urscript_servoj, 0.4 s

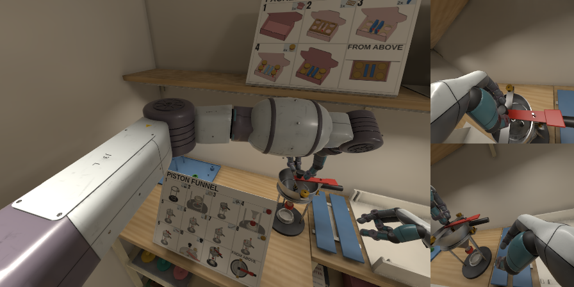R joints 58 100 -80 119 17 1 125, 518 -446 175, 27 71 -65, 93 -36 0, 10, tips 21 37 153, 23 80 154, 8 54 93. L joints 102 -3 -92 87 57 -104 112, 648 -258 286, 1 0 -100, -90 -44 -1, 29, tips 21 -33 153, 30 -82 154, 6 -83 154. Torso joints 553. Base. Camera 139 9 695, 85 9 -52, 10 -99 0
servoj([1.0048, 1.7398, -1.3999, 2.0810, 0.2932, 0.0160, 2.1782]) # right
rq_move(234) # right
set_thumb([0.021, 0.037, 0.153]) # right
set_index([0.023, 0.080, 0.154]) # right
set_middle([0.008, 0.054, 0.093]) # right
servoj([1.7843, -0.0527, -1.6000, 1.5129, 0.9992, -1.8146, 1.9544]) # left
rq_move(193) # left
set_thumb([0.021, -0.033, 0.153]) # left
set_index([0.030, -0.082, 0.154]) # left
set_middle([0.006, -0.083, 0.154]) # left
set_torso([0.553])
set_base([0.000, 0.000, 0.0000])

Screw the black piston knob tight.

rq_move(233) # right
set_thumb([0.021, 0.036, 0.153]) # right
servoj([1.7840, -0.0533, -1.6004, 1.5118, 0.9996, -1.8145, 1.9530]) # left
rq_move(216) # left
set_thumb([0.021, -0.036, 0.153]) # left
set_index([0.030, -0.074, 0.154]) # left
set_middle([0.006, -0.078, 0.154]) # left
set_base([0.000, 0.000, -0.0001])
